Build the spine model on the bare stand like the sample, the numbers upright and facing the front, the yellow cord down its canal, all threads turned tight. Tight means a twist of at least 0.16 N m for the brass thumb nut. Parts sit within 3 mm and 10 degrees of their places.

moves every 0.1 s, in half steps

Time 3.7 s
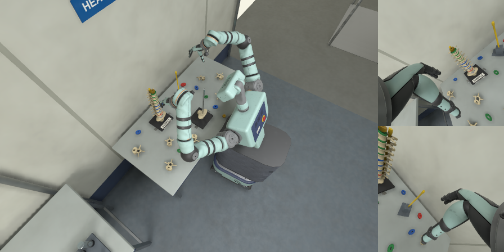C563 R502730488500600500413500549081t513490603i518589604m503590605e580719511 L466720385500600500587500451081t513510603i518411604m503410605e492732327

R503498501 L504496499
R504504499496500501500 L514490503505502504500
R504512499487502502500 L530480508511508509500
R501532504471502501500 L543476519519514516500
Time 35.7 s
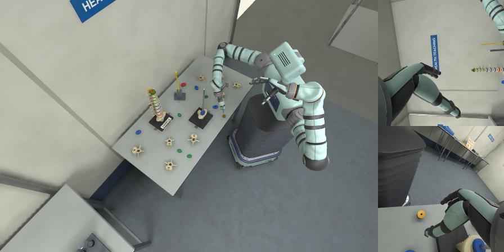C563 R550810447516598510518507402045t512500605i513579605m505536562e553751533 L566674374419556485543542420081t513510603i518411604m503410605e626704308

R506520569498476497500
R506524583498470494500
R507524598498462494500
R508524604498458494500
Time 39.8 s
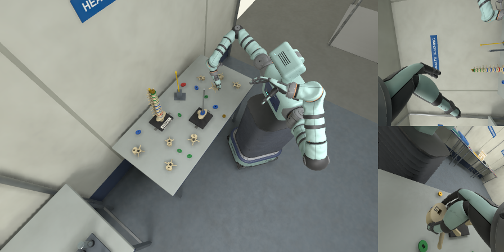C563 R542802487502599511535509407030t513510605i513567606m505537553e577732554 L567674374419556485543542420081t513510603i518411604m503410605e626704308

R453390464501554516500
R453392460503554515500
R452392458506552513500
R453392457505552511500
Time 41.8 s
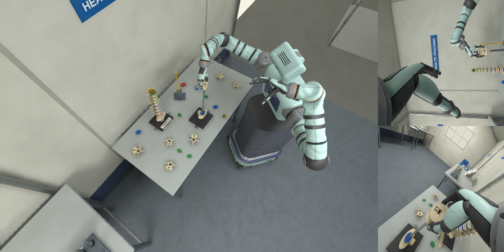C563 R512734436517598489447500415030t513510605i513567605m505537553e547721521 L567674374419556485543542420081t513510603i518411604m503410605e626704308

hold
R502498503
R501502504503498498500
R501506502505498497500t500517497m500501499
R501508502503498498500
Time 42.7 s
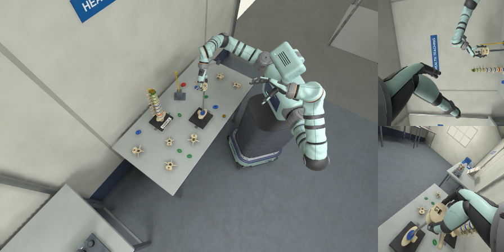C563 R512738436519598492447503415031t512510604i513567605m505538553e547722521 L567674374419556485543542420081t513510603i518411604m503410605e626704308

R502508503
R503508501
R503506501
R503506501
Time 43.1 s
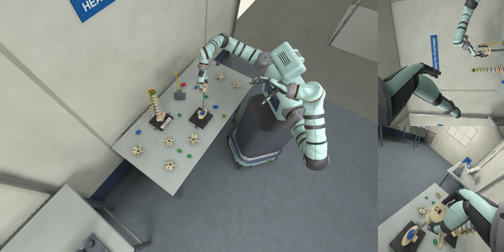C563 R512740437519598492447503415031t512510604i513567605m505538553e547723521 L567674374419556485543542420081t513510603i518411604m503410605e626704308

R503508501
R503510501
R501508502
R501508502
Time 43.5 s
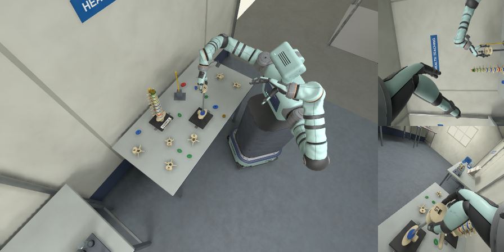C563 R512743437519598492447503415030t512510604i513568605m505538553e547725522 L567674374419556485543542420081t513510603i518411604m503410605e626704308

R503508501
R503508501
R503508501
R503508501
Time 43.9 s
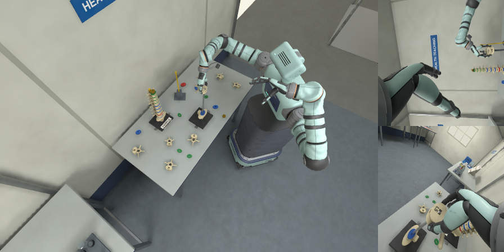C563 R512745436519598492447503415030t512510604i513567605m505538553e547726522 L567674374419556485543542420081t513510603i518411604m503410605e626704308

hold
hold
hold
R501498502495500493500
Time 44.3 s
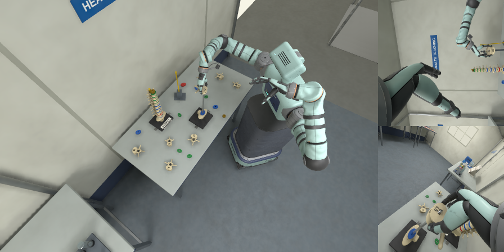C563 R512746436519598492447503415030t512510604i513567605m505538553e547726523 L567674374419556485543542420081t513510603i518411604m503410605e626704308

R499498503490500485500
R498498504486500476500
R498498504483500473500
R498500504482502471500
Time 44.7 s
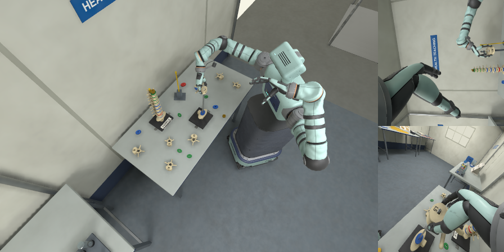C563 R512746437534592483448503415030t512510604i513567605m505538553e546729523 L566674374419556485543542420081t513510603i518411604m503410605e626704308

R498506504483502473500
R499540503489500484500
R501578502495500493500
R503596501
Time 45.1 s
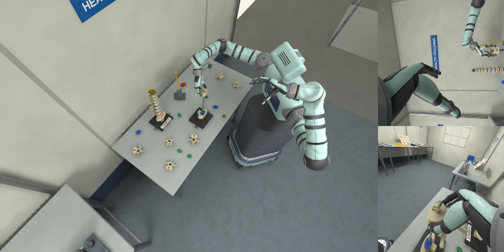C563 R512755437546585475448503415030t512510604i513567605m505538553e546737524 L567674374419556485543542420081t513510603i518411604m503410605e626704308

R503598501
R503598501
R503596501
R503596501
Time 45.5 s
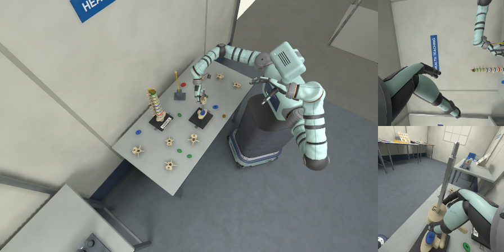C563 R512777437546585475448503415030t512510604i513567605m505538553e547749526 L567674374419556485543542420081t513510603i518411604m503410605e626704308

R501598502e505548497
R503598501
R503594501
R503578501t502517498
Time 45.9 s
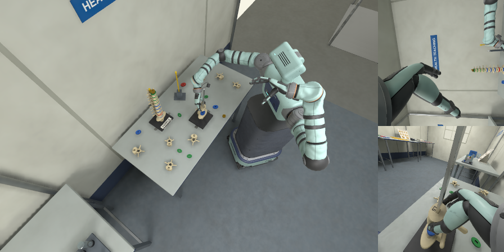C563 R512799437546585475448503415030t512510604i513567605m505538553e549760525 L567674374419556485543542420081t513510603i518411604m503410605e626704308

R503560501
R503540501
R503524501
R503510501
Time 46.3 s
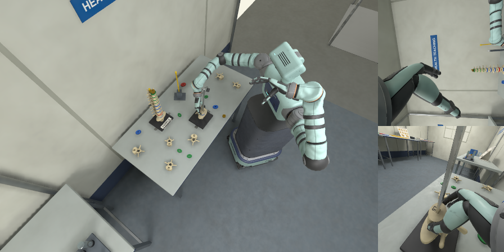C563 R512809437546585475448503415030t513510604i513567605m505538553e550765524 L566674374419556485543542420081t513510603i518411604m503410605e626704308

hold
hold
hold
R501496502
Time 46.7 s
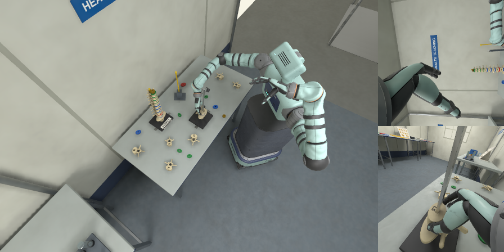C563 R512810437546585475448503415031t513509604i513567605m505538553e550766524 L567674374419556485543542420081t513510603i518411604m503410605e626704308

hold
R503498501
hold
Rt501511499i501490499
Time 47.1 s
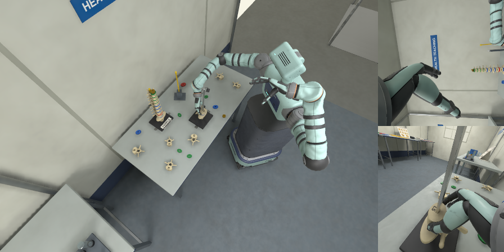C563 R512810437546585475448503415031t513509604i513567605m505538553e550765524 L567674374419556485543542420081t513510603i518411604m503410605e626704308

Rt500502500i500498500
Rt500499500i500501500
Rt500498500i500501500
Rt500498500i500502500
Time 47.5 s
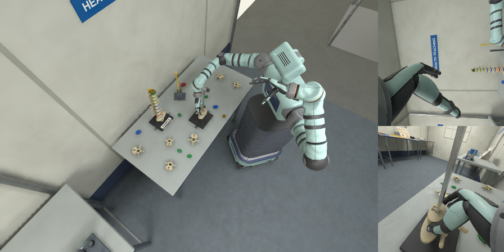C563 R512810437546585475448503415033t513508604i513569605m505538553e550766524 L567674374419556485543542420081t513510603i518411604m503410605e626704308

Rt500498500i500502500
Rt500494500i500508500m500499503
Rt500491500i500510500m500500505
Rt500493500m500500505
Rm500500505
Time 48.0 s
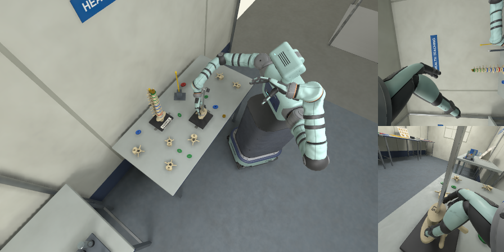C563 R512810437546585475448503415046t513500605i513579606m505538557e550765524 L567674374419556485543542420081t513510603i518411604m503410605e626704308

Rm500499504
Rm500499504
hold
hold
R500490500m500500501
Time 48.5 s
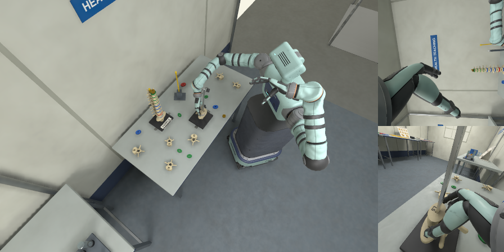C563 R512810437546585475448503415047t513498604i513580605m505537562e550765524 L567674374419556485543542420081t513510603i518411604m503410605e626704308

R495476503
R492458510
R488438521499502503500
R485426537502508506500
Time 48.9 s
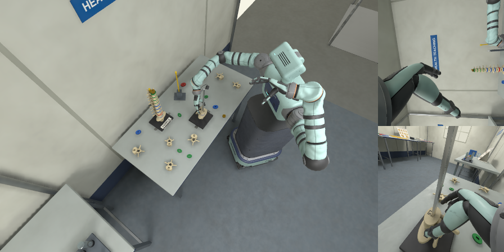C563 R510802439545585475447503415047t513498604i513580605m505537562e550761525 L566674374419556485543542420081t513510603i518411604m503410605e626704308

R481426564505516511500
R479438590509522516500
R481464606515526521500
R481490613520526525500
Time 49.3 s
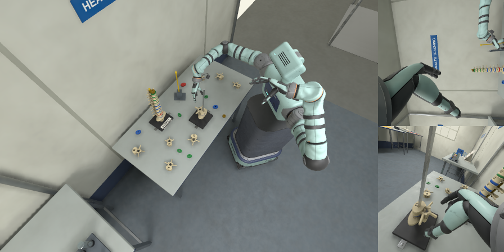C563 R505790457530592475434501425047t513498604i513580605m505537562e557749539 L567674374418556485543542420081t513510603i518411604m503410605e626704308

R480510611524526527500
R477526608529526528500
R476538602534526528500
R472546597537524528500
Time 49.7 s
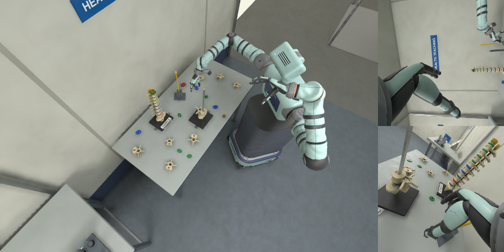C563 R499794479509599488422500438047t513498604i513580605m505537562e568742549 L567674375419556485543542420081t513510603i518411604m503410605e626704308

R469554592541522528500
R467560589543520526500
R463566584545518527500
R461570578547516526500
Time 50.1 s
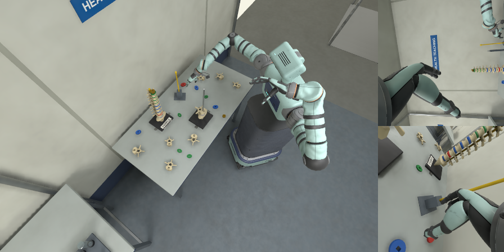C563 R490809502487597523412499452047t513498604i513580605m505537562e570746550 L567674374419556485543542420081t513510603i518411604m503410605e626704308

R459572570548514523500
R461568559543510519500
R465560544536506517500
R473550531528504512500e481546472
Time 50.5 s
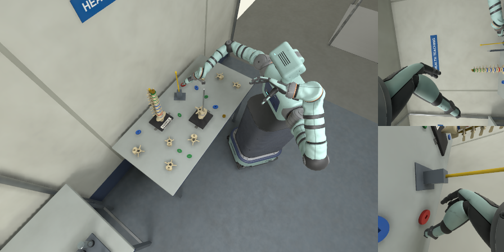C563 R481822516478584549409500459047t513498604i513580605m505537562e566758546 L566674375419556485543542420081t513510603i518411604m503410605e626704308

R482534520519504506500
R489520512511502505500
R496508505
hold
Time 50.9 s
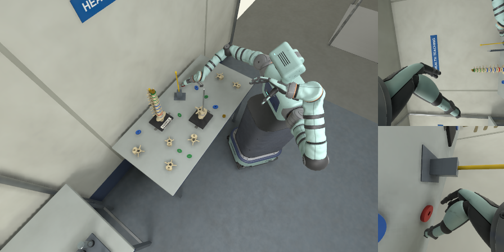C563 R477829520474576559408500460047t513498604i513580605m505537562e565763543 L566674374419556485543542420081t513510603i518411604m503410605e626704308

hold
hold
R495512503t500505500i500496500
R486526507
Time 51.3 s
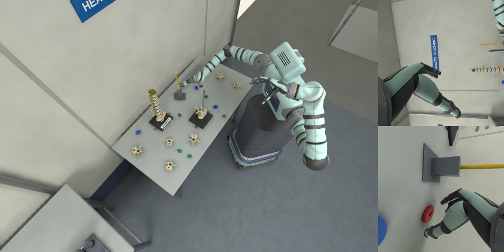C563 R476831521474576559408500460044t513500605i513578605m505537562e564764542 L567674374419556485543542420081t513510603i518411604m503410605e626704308

R484532511t500505500i500496500
R487530514t500504500i500496500
R492522513t500504500i500496500
R496512508500500500500t500504500i500496500
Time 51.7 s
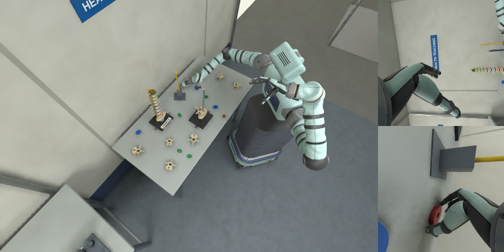C563 R473838524475576559408500460037t513505604i513573605m505537562e563768539 L566674375419556485543542420081t513510603i518411604m503410605e626704308

Rt500504500i500496500
Rt500504500i500495500
hold
Rt500504500i500495500
Rt500504500i500495500
Rt501500500i501500500
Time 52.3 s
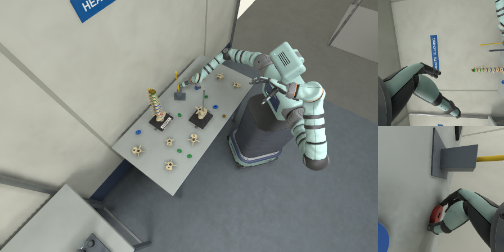C563 R473838524475576559408500460031t512509604i512569605m505537562e563768539 L567674374419556485543542420081t513510603i518411604m503410605e626704308

Rt501506500i501494500m500500499
Rt501512499i501488499m500500497
Rt502517498i502483498
Rm500500497
R500496500t501518497i502482497m500500497
R502486499
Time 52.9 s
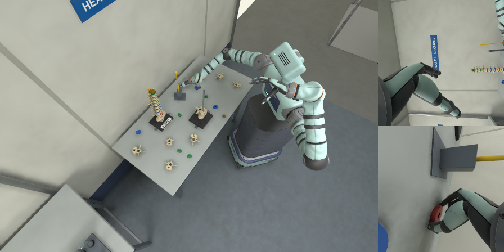C563 R473838524475577559408500460028t512511604i513567605m505537558e563768539 L567674374419556485543542420081t513510603i518411604m503410605e626704308

R505468497m500500497
R510444490496504501500
R518422480491506501500
R527404469488508501500m500500498
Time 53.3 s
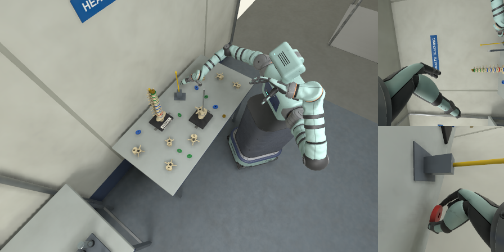C563 R476825520476579556407498463028t512512604i513567605m505537556e564762543 L566674375419556485543542420081t513510603i518411604m503410605e626704308

R535394459488510501500
R537392452488508501500e504444517
R537392448490506502500m500501498
R536392446490506502500
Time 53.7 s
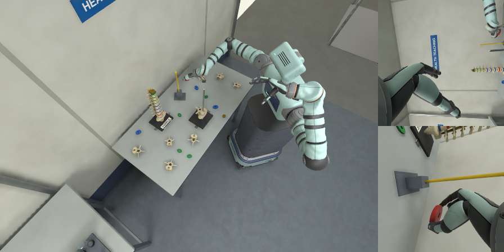C563 R484802510478583551405494469028t512512604i513567605m505537553e566751547 L567674374419556485543542420081t513510603i518411604m503410605e626704308

R537394445488504501500
R538396442491500501500
R538398439493498500500
R539398437493498500500
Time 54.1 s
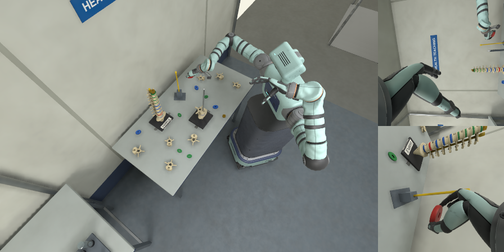C563 R491783499477586546405491469028t512512604i513567605m505538553e565742547 L567674374419556485543542420081t513510603i518411604m503410605e626704308

R538400432496496501500
R536404429496492501500
R536404426497490499500
R537406423500488500500
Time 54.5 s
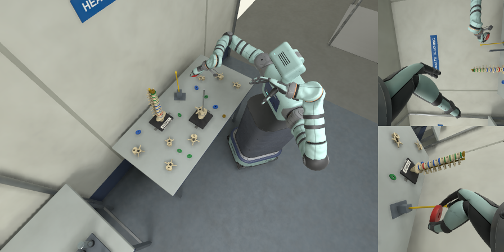C563 R499760481474587542408490463028t512512604i513567605m505538553e559736542 L566674374419556485543542420081t513510603i518411604m503410605e626704308

R536410422502484499500
R536416419503482498500
R537418416504478499500
R535424410508472502500
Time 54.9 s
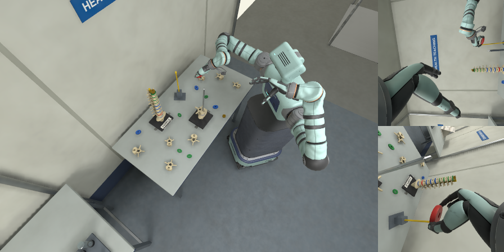C563 R506744465469586540413491452028t512512604i513567605m505538553e551728530 L566674374419556485543542420081t513510603i518411604m503410605e626704308

R533430407511468502500
R532444405514464503500
R530460406517462503500
R523486421516464506500
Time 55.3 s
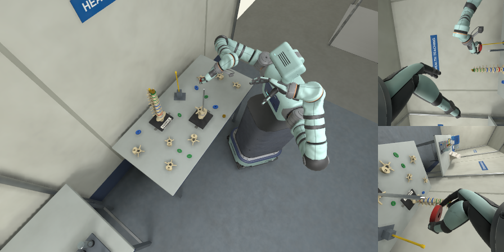C563 R513732442455580540431498427028t512512604i513567605m505538553e544721513 L567674374419556485543542420081t513510603i518411604m503410605e626704308

R515508441513468505500
R509520467508480504500
R504522488504490502500
R503512498
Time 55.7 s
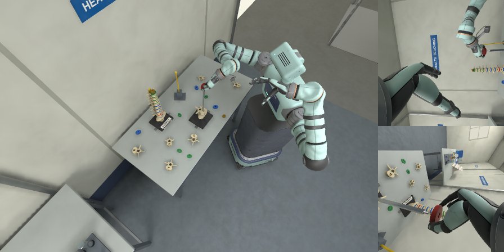C563 R514736435448577538442501419028t512512604i513567605m505538553e541724507 L566674374419556485543542420081t513510603i518411604m503410605e626704308

hold
hold
hold
R502500503498500501500
R503506505497502502500
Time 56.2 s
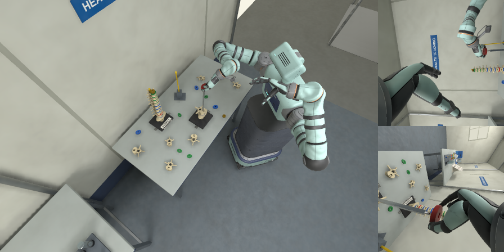C563 R514736435448577538442500419028t512512604i513567605m505538553e541725507 L567674374419556485543542420081t513510603i518411604m503410605e626704308

R503508505
R502508503
R501508502
R501508502
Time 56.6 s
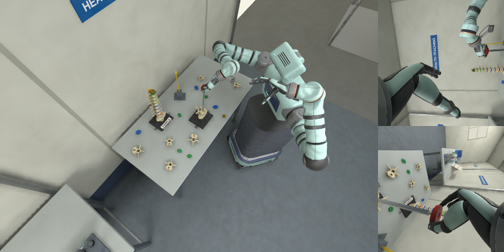C563 R514739435448577537441499419028t512512604i513567605m505538553e541726508 L567674374419556485543542420081t513510603i518411604m503410605e626704308

R503508501
R503508501
R504508502e497516499
R504508502e497518499
